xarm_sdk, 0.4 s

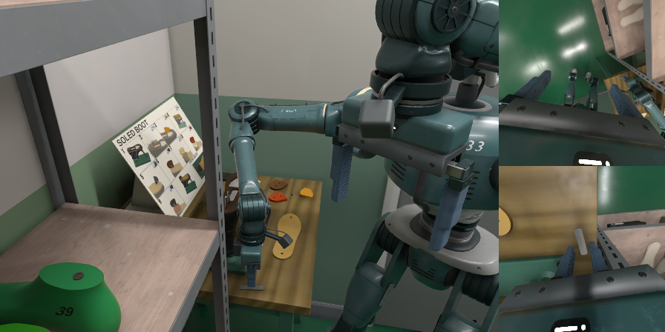R 392 -268 40, 1 1 -100, 70 71 2, 28. L 531 115 498, 0 0 -100, 0 -100 0, 110. Base. Camera 867 277 730, -58 -68 -45, -75 66 -1
right.set_servo_cartesian([392.3, -268.2, 40.3, 179.1, 0.2, 135.2])
right.set_gripper_position(215)
left.set_servo_cartesian([530.8, 114.8, 497.5, 180.0, -0.1, 0.0])
left.set_gripper_position(850)
base.move(0.0, 0.0, 0.0)

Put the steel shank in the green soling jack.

right.set_servo_cartesian([392.5, -268.8, 31.4, 180.1, 0.2, 135.2])
left.set_servo_cartesian([530.7, 114.8, 497.9, 180.0, -0.1, 0.0])
base.move(0.1, 0.0, 0.0)
